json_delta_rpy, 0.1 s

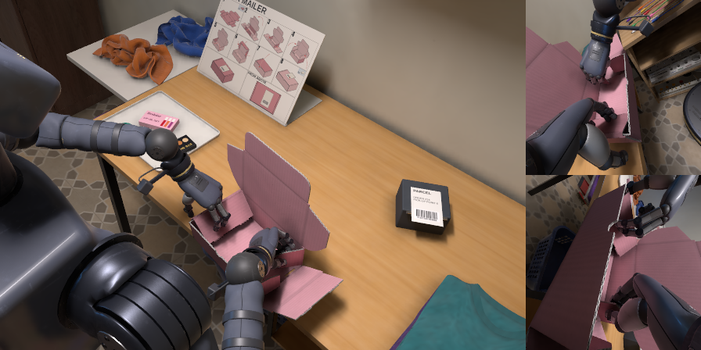R 471 -168 823, 51 -41 -76, 63 78 1, 0, tips 15 38 124, 19 51 124, 4 49 124, -12 50 121, -28 49 109. L 444 40 841, 3 4 -100, -18 98 3, 60, tips 15 -10 125, 24 -84 126, 7 -87 126, -10 -40 66, -22 -39 60. Base. Camera -72 -449 1752, 58 37 -73, 57 -82 4

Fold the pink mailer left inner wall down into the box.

{"left": {"position": {"x": 3.8, "y": -0.1, "z": -0.3}, "rotation": {"roll": -0.2, "pitch": 1.0, "yaw": -4.2}, "grip": 0.57, "thumb": {"thumb_x": 0.0, "thumb_y": -1.0, "thumb_z": 0.0}, "index": {"index_x": 0.0, "index_y": 1.0, "index_z": 0.0}}}
